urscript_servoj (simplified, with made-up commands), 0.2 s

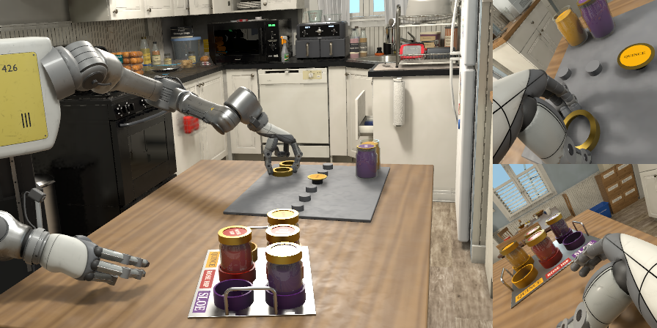R joints 44 33 -67 99 18 -21 109, 624 99 45, -12 88 -47, 99 14 0, 75, tips 11 5 134, 26 97 136, 7 97 136, -11 44 71. L joints -46 58 28 120 28 -76 82, 247 737 25, 0 0 -100, -24 -97 0, 55, tips 13 -14 134, 26 -84 136, 7 -85 135, -11 -43 71. Torso joints 753. Base. Camera 1614 -246 484, -82 51 -25, 54 84 -6
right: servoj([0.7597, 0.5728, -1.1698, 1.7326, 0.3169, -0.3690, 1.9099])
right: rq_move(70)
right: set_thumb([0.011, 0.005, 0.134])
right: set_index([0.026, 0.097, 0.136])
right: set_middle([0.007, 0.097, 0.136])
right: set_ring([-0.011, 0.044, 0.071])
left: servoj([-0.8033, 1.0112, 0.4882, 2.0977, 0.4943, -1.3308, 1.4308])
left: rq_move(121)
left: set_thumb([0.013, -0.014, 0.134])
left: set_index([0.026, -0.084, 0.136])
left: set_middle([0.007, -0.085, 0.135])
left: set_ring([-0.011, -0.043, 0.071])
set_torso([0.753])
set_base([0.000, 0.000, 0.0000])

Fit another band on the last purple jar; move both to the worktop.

right: set_index([0.026, 0.096, 0.136])
left: servoj([-0.8061, 1.0142, 0.4963, 2.1021, 0.5005, -1.3360, 1.4295])
left: rq_move(163)
left: set_thumb([0.016, -0.053, 0.124])
left: set_index([0.024, -0.068, 0.133])
left: set_middle([0.006, -0.068, 0.130])
left: set_ring([-0.011, -0.043, 0.068])
set_base([0.000, 0.000, -0.0004])
